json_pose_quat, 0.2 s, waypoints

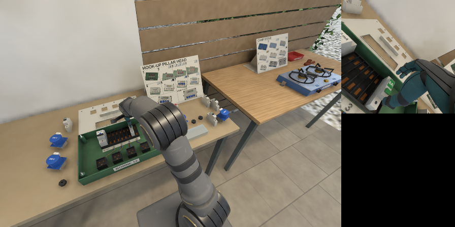R 588 104 102, 0 0 -100, 100 -2 0, 60, tips 13 3 104, 18 75 106, 3 75 105. Base. Camera 14 124 679, 64 -30 -70, -43 -90 0
{"arm": {"position": [0.588, 0.104, 0.102], "rotation": [0.002, -0.713, -0.702, 0.000], "gripper": 0.060, "thumb": [0.013, 0.003, 0.104], "index": [0.018, 0.075, 0.106], "middle": [0.003, 0.075, 0.105]}, "base": [0.000, 0.000, 0.000]}

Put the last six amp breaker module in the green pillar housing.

{"arm": {"position": [0.590, 0.092, 0.117], "gripper": 0.064, "thumb": [0.012, 0.001, 0.104], "index": [0.018, 0.077, 0.106], "middle": [0.003, 0.078, 0.105]}}
